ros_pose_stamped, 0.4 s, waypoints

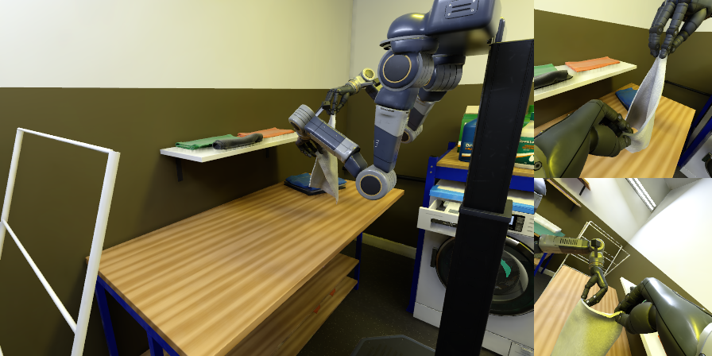R 440 -106 1285, 15 41 -90, 30 85 43, 0, tips 15 42 124, 22 51 126, 4 52 126, -13 47 122, -27 49 109. L 424 25 1146, -24 -60 -76, -87 48 -10, 0, tips 14 -40 125, 26 -50 125, 5 -50 126, -12 -47 122, -28 -49 109. Base. Camera -140 989 1354, 63 -72 -28, -76 -65 -3
right_pose: {position: {x: 0.4396, y: -0.1060, z: 1.2846}, orientation: {x: 0.164, y: 0.961, z: 0.219, w: 0.039}}
right_gripper: {position: 0.0000}
right_thumb: {thumb_x: 0.0146, thumb_y: 0.0417, thumb_z: 0.1244}
right_index: {index_x: 0.0216, index_y: 0.0510, index_z: 0.1259}
right_middle: {middle_x: 0.0040, middle_y: 0.0515, middle_z: 0.1259}
right_ring: {ring_x: -0.0126, ring_y: 0.0467, ring_z: 0.1219}
right_little: {little_x: -0.0272, little_y: 0.0491, little_z: 0.1093}
left_pose: {position: {x: 0.4241, y: 0.0247, z: 1.1464}, orientation: {x: 0.465, y: -0.816, z: 0.214, w: 0.268}}
left_gripper: {position: 0.0000}
left_thumb: {thumb_x: 0.0141, thumb_y: -0.0395, thumb_z: 0.1249}
left_index: {index_x: 0.0256, index_y: -0.0502, index_z: 0.1252}
left_middle: {middle_x: 0.0047, middle_y: -0.0505, middle_z: 0.1265}
left_ring: {ring_x: -0.0123, ring_y: -0.0472, ring_z: 0.1218}
left_little: {little_x: -0.0278, little_y: -0.0487, little_z: 0.1093}
base: {forward: 0.0000, left: 0.0000, turn_left: 0.000}

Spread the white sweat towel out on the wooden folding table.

right_pose: {position: {x: 0.4432, y: -0.1081, z: 1.2840}, orientation: {x: 0.262, y: 0.937, z: 0.223, w: 0.064}}
right_gripper: {position: 0.0003}
right_thumb: {thumb_x: 0.0182, thumb_y: 0.0706, thumb_z: 0.1105}
right_index: {index_x: 0.0194, index_y: 0.0322, index_z: 0.1169}
right_middle: {middle_x: 0.0048, middle_y: 0.0417, middle_z: 0.1208}
right_little: {little_x: -0.0279, little_y: 0.0495, little_z: 0.1092}
left_pose: {position: {x: 0.4310, y: 0.0419, z: 1.1666}, orientation: {x: 0.508, y: -0.811, z: 0.218, w: 0.191}}
left_thumb: {thumb_x: 0.0188, thumb_y: -0.0703, thumb_z: 0.1108}
left_index: {index_x: 0.0202, index_y: -0.0376, index_z: 0.1192}
left_middle: {middle_x: 0.0050, middle_y: -0.0398, middle_z: 0.1210}
left_ring: {ring_x: -0.0123, ring_y: -0.0472, ring_z: 0.1217}
left_little: {little_x: -0.0278, little_y: -0.0486, little_z: 0.1093}
base: {forward: 0.0001, left: 0.0001, turn_left: 0.000}
